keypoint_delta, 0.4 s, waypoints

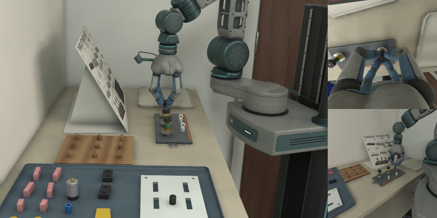R 23 430 1382, 0 100 0, 77 1 64, 19, tips 0 -19 157, 18 0 157, 0 19 157, -19 0 157. Base. Camera 504, 1 32 95, 100 -4 0

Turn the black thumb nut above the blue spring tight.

R500499499499500496502500506t500498500i502500500m500502500r498500500 B500500500
